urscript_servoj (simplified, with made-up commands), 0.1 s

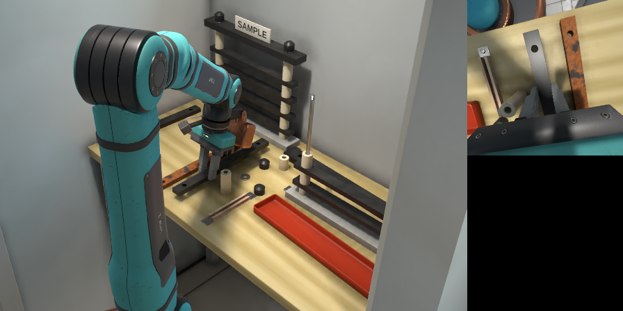R joints -29 -5 131 7 65 26, 418 226 34, -21 0 -98, 0 100 0, 26. Camera -393 -704 945, 57 59 -57, 72 -69 0
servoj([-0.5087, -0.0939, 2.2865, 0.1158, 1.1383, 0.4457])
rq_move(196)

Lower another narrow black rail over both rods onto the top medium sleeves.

servoj([-0.4853, -0.1460, 2.2252, 0.0722, 1.2563, 0.2942])
rq_move(255)
